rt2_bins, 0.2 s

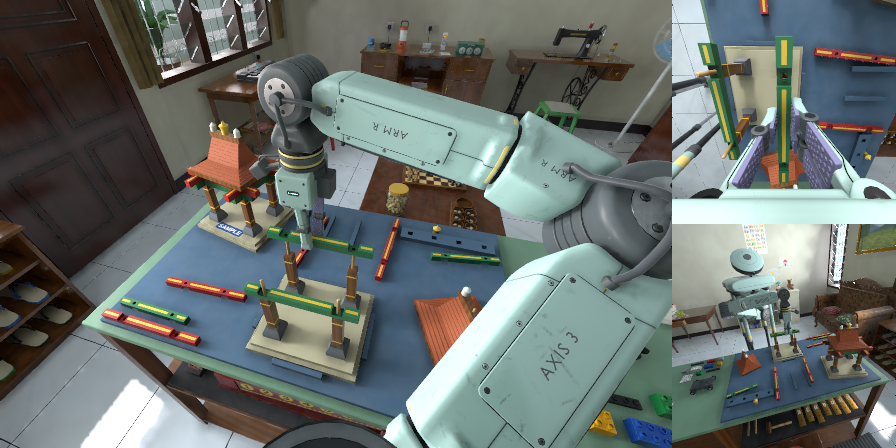R 606 23 218, 0 -1 -100, 94 -33 0, 15. Base. Camera 240 -5 567, 75 -4 -66, -6 -100 0

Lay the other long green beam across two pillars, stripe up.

0 128 128 119 129 128 127 254 128 128 128
